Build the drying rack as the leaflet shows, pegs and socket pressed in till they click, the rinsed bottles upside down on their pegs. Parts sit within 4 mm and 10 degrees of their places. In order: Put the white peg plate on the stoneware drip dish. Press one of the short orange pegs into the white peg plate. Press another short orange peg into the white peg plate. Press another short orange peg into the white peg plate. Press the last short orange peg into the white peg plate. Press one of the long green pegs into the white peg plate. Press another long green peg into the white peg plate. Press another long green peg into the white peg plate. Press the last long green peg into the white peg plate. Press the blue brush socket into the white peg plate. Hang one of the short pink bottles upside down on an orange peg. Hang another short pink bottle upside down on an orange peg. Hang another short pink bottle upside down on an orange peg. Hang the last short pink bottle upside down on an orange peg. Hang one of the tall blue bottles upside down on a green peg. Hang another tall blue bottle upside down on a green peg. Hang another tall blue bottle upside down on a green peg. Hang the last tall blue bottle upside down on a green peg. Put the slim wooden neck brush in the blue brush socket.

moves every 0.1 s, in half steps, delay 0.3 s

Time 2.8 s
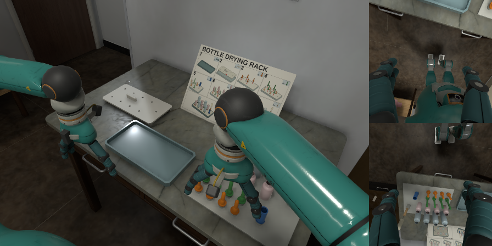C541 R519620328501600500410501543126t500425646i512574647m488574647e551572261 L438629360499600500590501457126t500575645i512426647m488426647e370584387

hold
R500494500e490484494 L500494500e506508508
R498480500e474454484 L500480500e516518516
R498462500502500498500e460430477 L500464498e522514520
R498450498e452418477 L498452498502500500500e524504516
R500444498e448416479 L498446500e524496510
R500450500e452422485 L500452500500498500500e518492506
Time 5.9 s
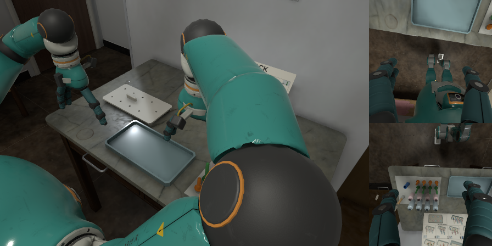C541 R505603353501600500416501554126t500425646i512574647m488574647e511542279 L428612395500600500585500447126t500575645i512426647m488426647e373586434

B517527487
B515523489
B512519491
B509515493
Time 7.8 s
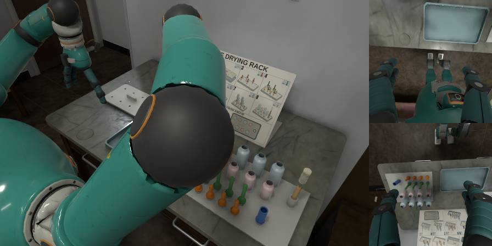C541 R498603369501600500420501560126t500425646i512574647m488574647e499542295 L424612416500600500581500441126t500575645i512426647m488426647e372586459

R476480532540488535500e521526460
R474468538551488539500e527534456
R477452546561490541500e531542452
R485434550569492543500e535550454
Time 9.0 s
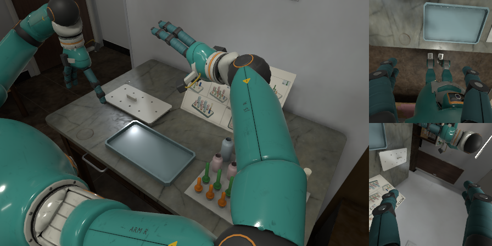C541 R495569395446517582456411489126t500425646i512574647m488574647e518569274 L424612416500600500581500441126t500575645i512426647m488426647e372587459

R555556567496532532500e541568551
R529580572482526526500
R499596570470514518500e529550562
R475602564466506514500e525540562
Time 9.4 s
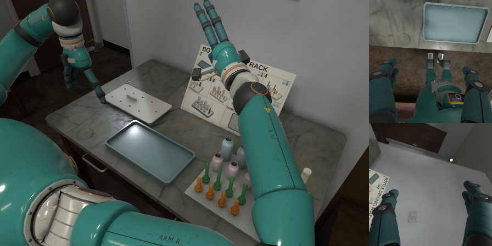C541 R513564408471482594479405476126t500425646i512574647m488574647e529586279 L424612416500600500581500441126t500575645i512426647m488426647e372586459

R453604553462498508500e519532558
R443594541464492502500e513524558
R440588529466490498500
R444566517472488496500
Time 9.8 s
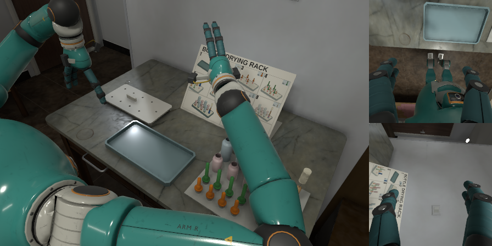C541 R514585423485498599492400497126t500425646i512574647m488574647e535598292 L424612416499600500581500441126t500575645i512426647m488426647e372587459

R454550509478488496500
R468532504486492498500
R484514502494496500500
hold
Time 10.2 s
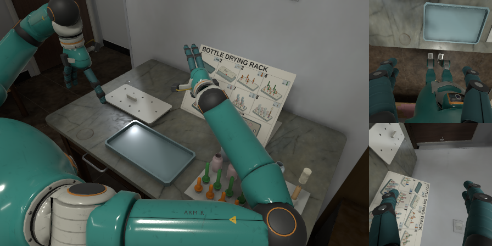C541 R502604429478522595490403521126t500425646i512574647m488574647e537602303 L424612416499600500581500441126t500575645i512426647m488426647e372586459

R500500500
hold
hold
R506512478484500496500t500507500i500493500m500493500 L504518530500484500500t500492500i500508500m500508500e472494502
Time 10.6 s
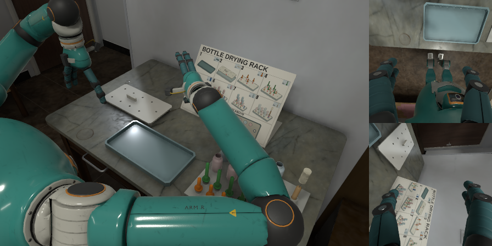C541 R497608430474529592489404526126t500425646i512574647m488574647e537602306 L424612416500600500581500441126t500575645i512426647m488426647e371586459

R511526454468500490500t500512500i500488500m500488500 L511534560500468500500t500488500i500512500m500512500e448488503
R511532446464498490500t500511500i500489500m500489500e494472480 L511540570500464500500t500489500i500511500m500511500e446486499
R511534446464498490500t500509499i500490499m500490499e496478478 L511540568502464500500t500491500i500511500m500511500e454488499
R513536446464498490500t500507500i500489500m500489500e494478482 L511540570502462500500t500493500i500511500m500511500e470502500
R513528448466498490500t500506500i500489500m500489500 L513536570502462498500t500494500i500511500m500511500e476510502
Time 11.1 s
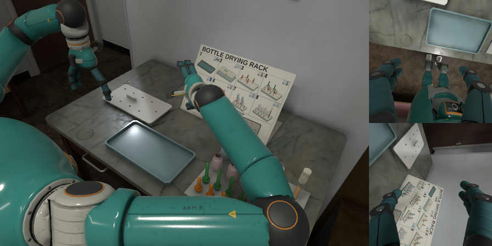C541 R499613422477546586483411543110t500436646i512563647m488563647e537597301 L426618426499600499590500457110t500564646i512437647m488437647e363584459

R511540448462498490500t500506500i500488500m500488500 L511544568500464500500t500494500i500511500m500511500e486522504
R513532448462500490500t500507500i500489500m500489500 L511540568500464500500t500494500i500511500m500511500e490520506
R513534450464500490500t500507500i500489500m500489500 L511540568502464500500t500493500i500511500m500511500e494518504
R513536450464498490500t500508500i500488500m500488500 L511540568502462500500t500492500i500511500m500511500
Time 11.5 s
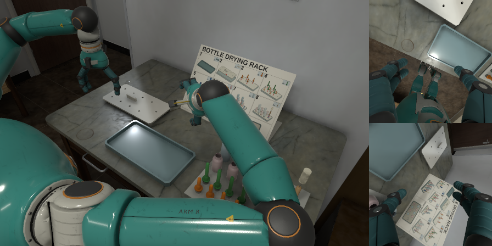C541 R502621411480566572477425563092t500443646i512552647m488552647e536593298 L429626439500600499598500481092t500557646i512448647m488448647e359585459

R513534448464498490500t500508500i500488500m500488500 L513538568502462500500t500491500i500512500m500512500
R511536448462500490500t500509500i500488500m500488500 L513540568502464500500t500491500i500512500m500512500
R511538450462500490500t500509500i500495500m500495500 L511540568502464500500t500491500i500512500m500512500
R511536450464498490500t500509500i500495500m500495500 L511540568502462498500t500491500i500506500m500506500
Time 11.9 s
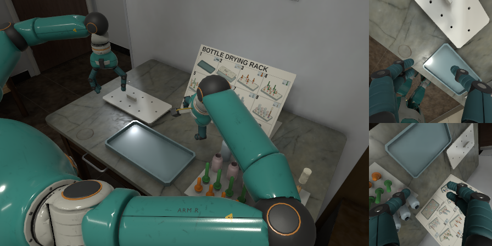C541 R506630397486587548471450582067t500452646i512537647m488537647e535591298 L432636456499600499599501513068t500548646i512463647m488463647e358591460

R513536450464498490500t500512500 L511540568500462498500t500489500i500505500m500505500
R513538450464500490500t500502499i500497499m500497499 L511540568500464500500t500488500
R511542456464500490500t500512498i500489498m500489498 L511540568502464500500t500497499i500504499m500504499
R508548464468498492500t500502500i500499500m500499500 L513540566502464500500t500488496i500511497m500511497
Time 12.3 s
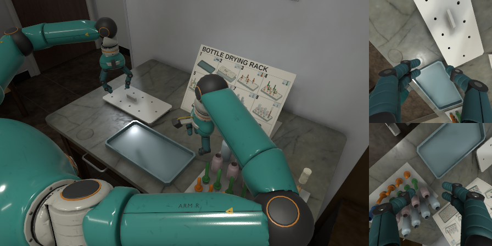C541 R509637387493596525468474591051t500462646i512530647m488530647e536591301 L434643470500600499593500537049t500538646i512472647m488472647e359594460

R506560474480500494500t500512498i500493499m500493499 L511540566502464500500t500496499i500503499m500503499
R504568484t500500501i500505501m500505501 L511542566502464500500t500487497i500507498m500507498
R502546492 L511544560502464500500t500501501i500495501m500495501
L511548552502466500500t500502501
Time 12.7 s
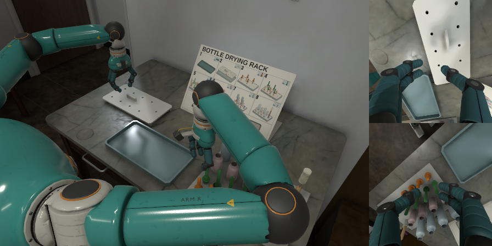C541 R512647377499600501466498594037t500470645i512524646m488524646e537594306 L437652485500600499579501562031t500527644i512479645m488479645e365599461

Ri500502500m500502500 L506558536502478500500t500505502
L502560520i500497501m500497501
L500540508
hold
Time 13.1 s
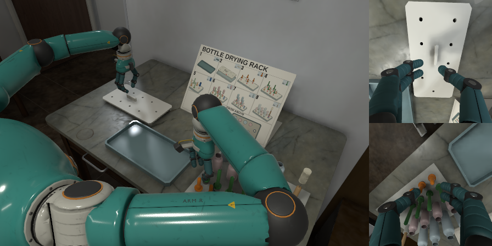C541 R512655376500600500467500594040t500471646i512528647m488528647e537597305 L439664498500600500559501580032t500525645i512476646m488476646e374606460

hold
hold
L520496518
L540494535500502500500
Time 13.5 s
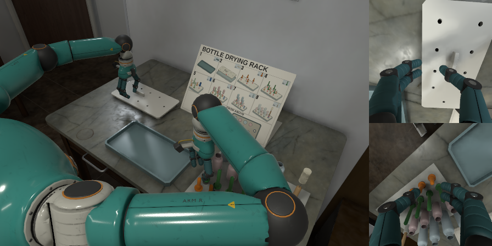C541 R512655376500600500467500594040t500471646i512528646m488528646e537597305 L439669499500600500559500581034t500526645i512475647m488475647e375608460

L538496530
L524496520
L518496518500500500500
L518498518
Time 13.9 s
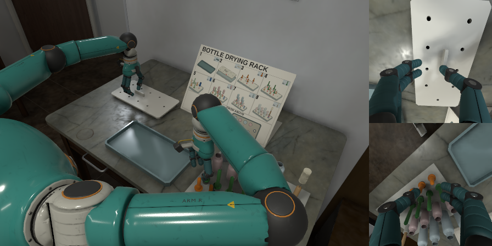C541 R512655376500600500467500594040t500471646i512528646m488528646e537597305 L446668504500600500560500580034t500526645i512475647m488475647e387608457

L518500514
L512498508e572496461
Le542498475
hold
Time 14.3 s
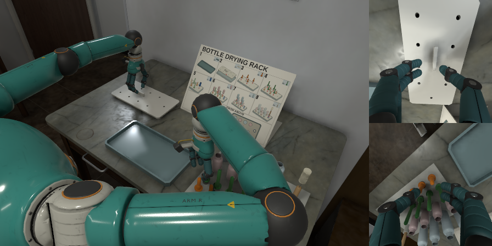C541 R512655376500600500467500594040t500471646i512528646m488528646e537597305 L450667508500600500560500580034t500526645i512475647m488475647e401608451

hold
hold
hold
hold
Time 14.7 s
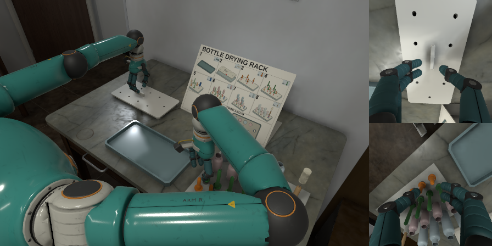C541 R512655376500600500467500594040t500471646i512528646m488528646e537596305 L450667508500600500560500580034t500526645i512475647m488475647e406608448

hold
L502500500
hold
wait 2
L502514504504500498500t500495500i500505500m500505500e480510514
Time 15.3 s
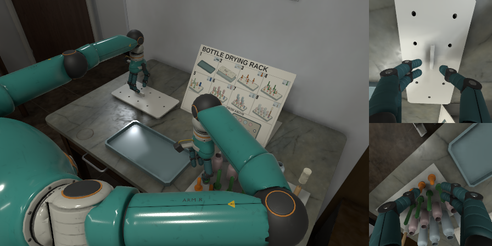C541 R512655376500600500467500594040t500471646i512528646m488528646e537596305 L450667509500600500560500580034t500526645i512475647m488475647e406608448

L502526508506500496500e454520525
L498532504t500495500i500505500m500505500
L498530502t500495500i500505500m500505500
L502522500t500495500i500505500m500505500
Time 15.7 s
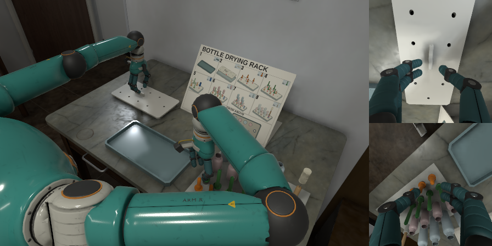C541 R512655376500600500467500594040t500471646i512528646m488528646e537596305 L451670509502600503560497580028t500523645i512478647m488478647e401610451

L502516500t500495500i500505500m500505500
L500510500t500495500i500505500m500505500
Lt500495500i500505500m500505500
Lt500495500i500505500m500505500
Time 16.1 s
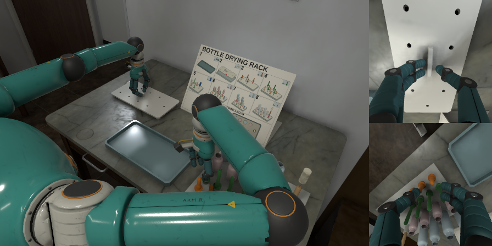C541 R512655376500600500467500594040t500471646i512528646m488528646e537596305 L451675509502600503560497580018t500518645i512483647m488483647e402612450

Lt500495500i500502500m500505500
Lt500495500i500500499m500501500
Lt500495498i500505498m500505498
Lt500485492i500514494m500514494
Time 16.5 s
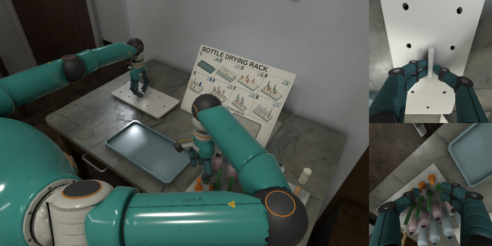C541 R512655376500600500467500594040t500471646i512528646m488528646e537596305 L451676509502600503560497580008t500513646i512487647m488487647e403613450

Lt500475485i500522490m500522489
Lt500474483i500523489m500523488
Lt500473483
Lt500474484
L500498498
hold
L498500500
hold
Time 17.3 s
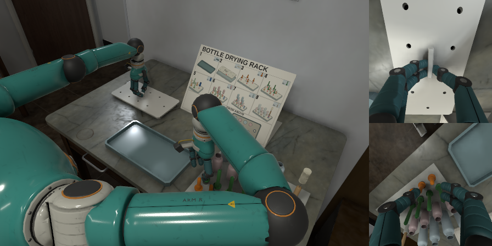C541 R512655376500600500467500594040t500471646i512528646m488528646e537596305 L451676509502600503560497580004t500510645i512489646m488489646e402613450

hold
L500474500500500498500
L502446498500500496500
L504436488498500496500
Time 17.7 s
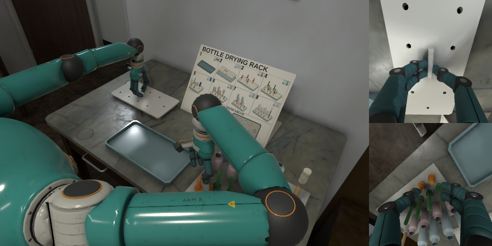C541 R512655376500600500467500594040t500471646i512528646m488528646e537596305 L450676509502600503560497580004t500510645i512489646m488489646e401613451

L506444468498500496500
L509462444
L511482422
L513494410
